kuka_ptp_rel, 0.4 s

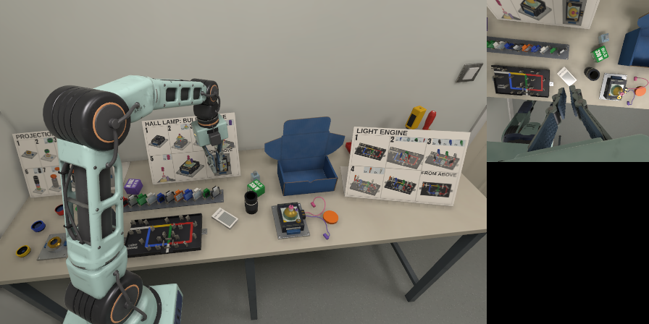R joints 28 19 1 97 -1 64 -47, 457 -219 282, 0 -1 -100, 36 -93 0, 12. Torso joints 440. Base. Camera -202 -294 896, 73 -2 -68, -8 -100 -5

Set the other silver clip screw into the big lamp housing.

PTP_REL {A1 -8.90, A2 -0.70, A3 3.03, A4 -1.03, A5 -1.07, A6 2.12, A7 12.26}
